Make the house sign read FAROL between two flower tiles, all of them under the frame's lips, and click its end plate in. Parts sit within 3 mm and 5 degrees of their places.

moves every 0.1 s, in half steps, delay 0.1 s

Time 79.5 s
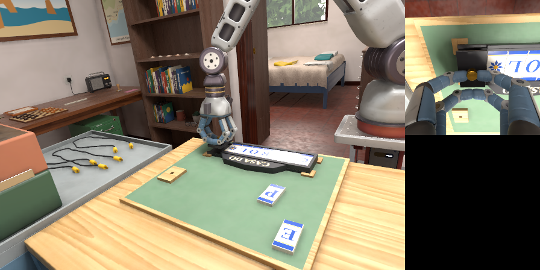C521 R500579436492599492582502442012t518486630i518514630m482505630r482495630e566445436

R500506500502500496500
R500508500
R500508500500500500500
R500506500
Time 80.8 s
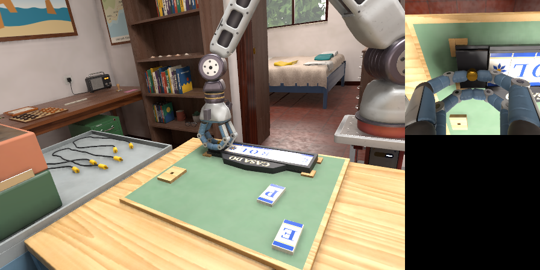C521 R500583436494600493582501443012t518486630i518514630m482505630r482495630e563447436

R501520502
R503524501
R502528499
R503530501
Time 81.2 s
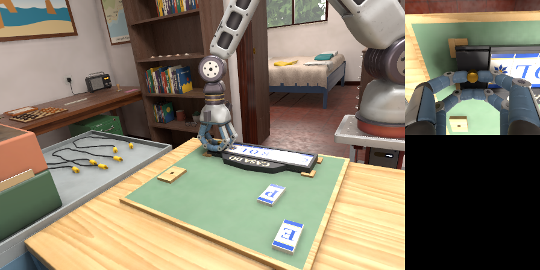C521 R500585436494600493582501442011t518487628i518514627m482505630r482495630e562448435

R503530501
R503532501
hold
hold
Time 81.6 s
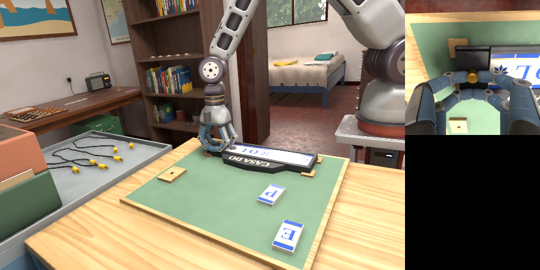C521 R499585436494600493582501442011t518487627i518514626m482505630r482495630e561448436

R502524499
R502516499
R502506499
R502498499
R502494499
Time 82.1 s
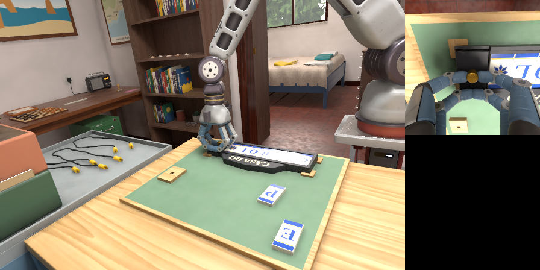C521 R500584436494600493582501442011t518487628i518514627m482505630r482495630e562448436

R502492499
R500492500t500511494
R500492500
R500492500
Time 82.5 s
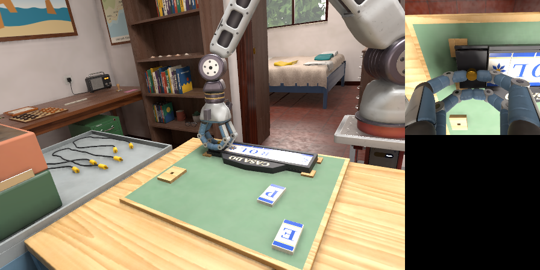C521 R500583436494600492582501443012t518486631i518513630m482505630r482495630e563447436

hold
hold
R500498500t500506497i500492496m500492496r500508496
R500500500t500500499i500499500m500499500r500501500
Rt500499500i500501500m500501500r500499500
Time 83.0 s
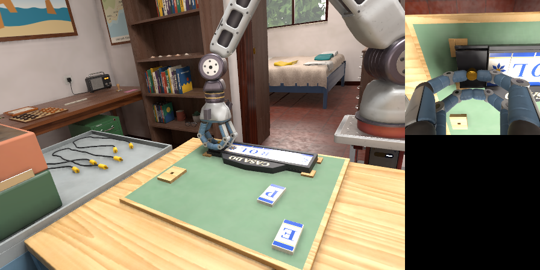C521 R500583436494599492582501442012t518485631i518514631m482505630r482495631e563447436

hold
Rt500499499i500500499m500500499r500500499
Ri500501499m500501499r500499499
Rt500495499i500505499m500504499r500496499
R500500500t500494500i500509500m500512500r500489500
R500492500t500492500i500510500m500515501r500485500
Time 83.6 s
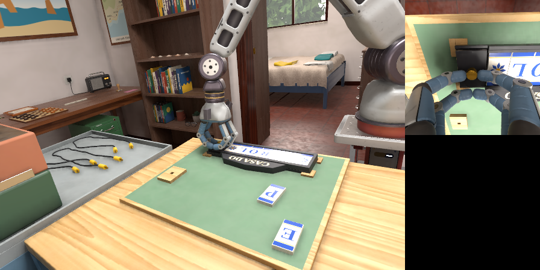C521 R500583436494600492582501443019t518482631i518517630m482508630r482492630e563447436

R500480500t500502500i500500501m500505501r500495500
R500464500t500501500i500501500m500503500r500496500
R500450500502500499500t500500499m500502500r500498500
R500438500t500494500i500505500m500506500r500494501
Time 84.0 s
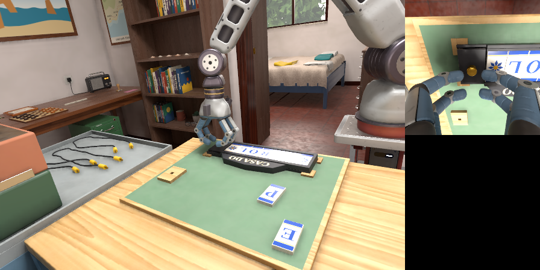C521 R500579436494600492582501442027t518479631i518522631m482519631r482482630e566445435

R499430498503500498500t500498500i500502500m500502500r500498500
R499428498504500495500t500496500i500504500m500504500r500496500
R499430498506500494500t500499500i500502500m500502500r500498500
R500436500506500494500t500495500i500505500m500505500r500495500
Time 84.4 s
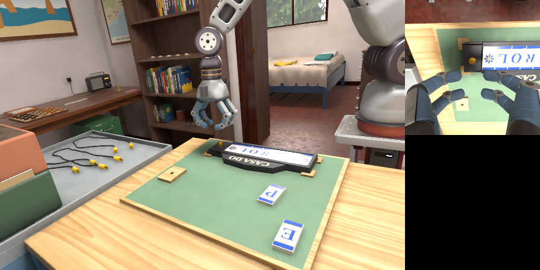C521 R500562436496600495582500442037t518474630i518526631m482523631r482477630e575438434

R500446500506500494500t500494501i500507502m500507500r500493500
R499460498505500497500t500495500i500505501
R499474498503500498500t500499500i500502499
R500488500i500499499
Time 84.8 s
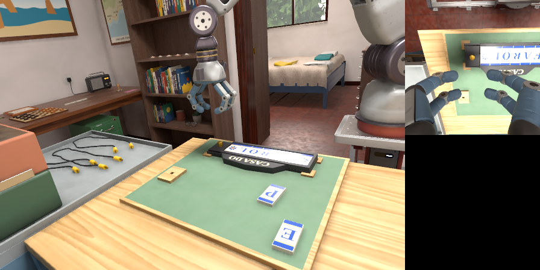C521 R500551436499600499582500442048t518469631i518532632m482530631r482470631e579436433

R500498500501500497500i500498499
R500500500
hold
hold
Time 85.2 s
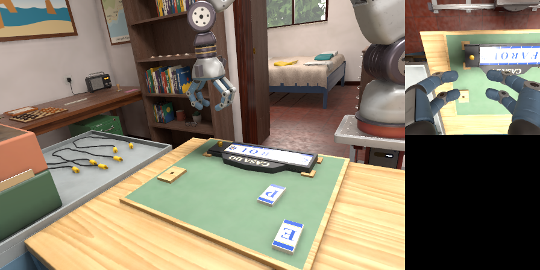C521 R500550436500600500582500442046t518469631i518531631m482531631r482469631e579436433

hold
hold
hold
hold
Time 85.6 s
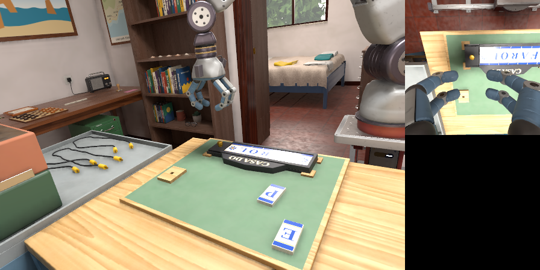C521 R500550436500600500582500442046t518469631i518531631m482531631r482469631e579436433

hold
hold
hold
hold
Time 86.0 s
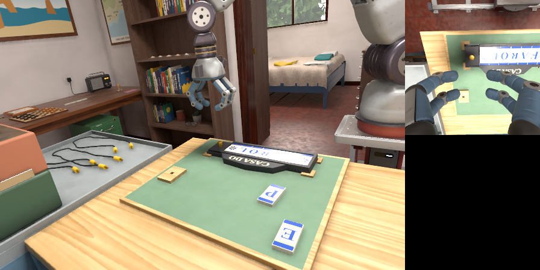C521 R500550436500600500582500442046t518469631i518531631m482531631r482469631e579436433

done
